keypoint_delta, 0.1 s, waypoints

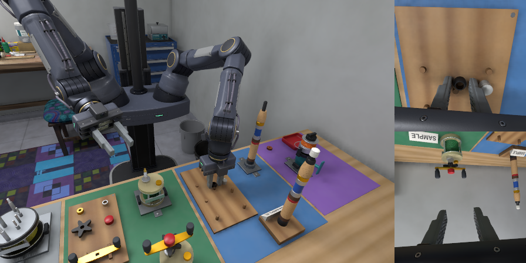R -172 330 417, 70 34 -63, 67 0 74, 42. L 91 562 520, 0 100 0, 93 0 38, 27. Base. Camera 583, 3 56 83, 100 -6 0

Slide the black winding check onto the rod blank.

R500500500500499500500499501 L499500500477500490526500510 B500500500
